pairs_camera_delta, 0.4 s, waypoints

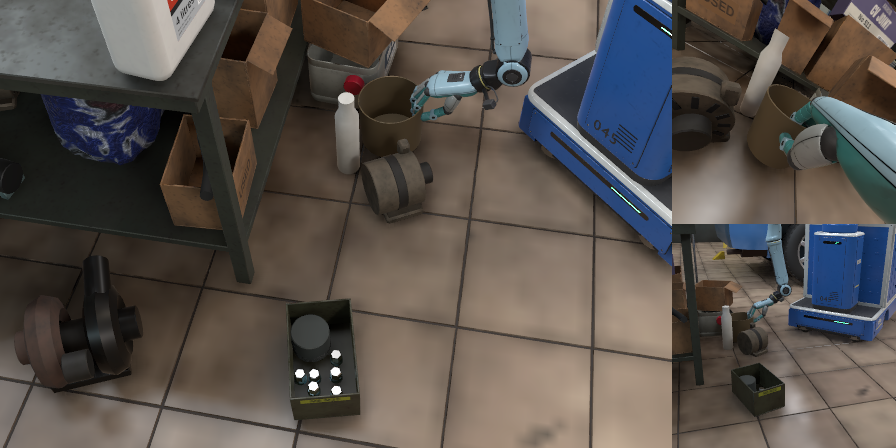R 236 -261 2001, -23 59 77, -93 -36 0, 0, tips 25 75 133, 25 86 151, 5 87 152, -15 94 146, -36 91 131. Camera 1604, -4 -57 -82

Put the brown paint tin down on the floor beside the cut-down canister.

position x=-1 y=+11 z=+16 rotation rx=+0.7 ry=-0.6 rz=+0.4 thumb thumb_x=+3 thumb_y=+17 thumb_z=-14 index index_x=-1 index_y=-14 index_z=-2 middle middle_x=+0 middle_y=-11 middle_z=-3 ring ring_x=-1 ring_y=-12 ring_z=-2 little little_x=+5 little_y=+12 little_z=-2
